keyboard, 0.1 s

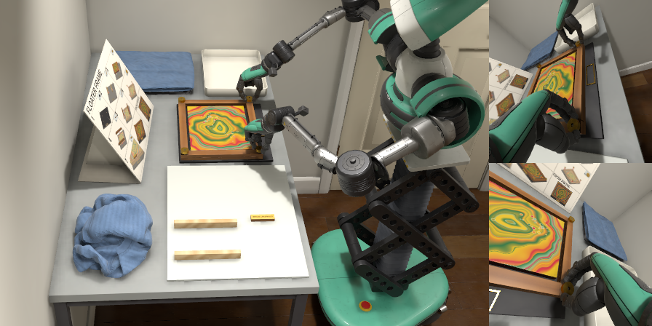R 103 1251 1915, 1 100 0, -98 1 20, 17, tips 15 29 124, 24 61 126, 7 63 126, -9 40 59, -21 40 53. L 137 1251 1625, 0 100 0, 55 0 -84, 17, tips 15 -30 124, 24 -61 125, 6 -63 125, -10 -40 59, -21 -40 53. Base. Camera 1300, 4 63 78, 100 -7 0

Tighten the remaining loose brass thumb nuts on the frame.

R> f1 s1 e10 x15 little 0 0 -1 L> s1 e10 x15
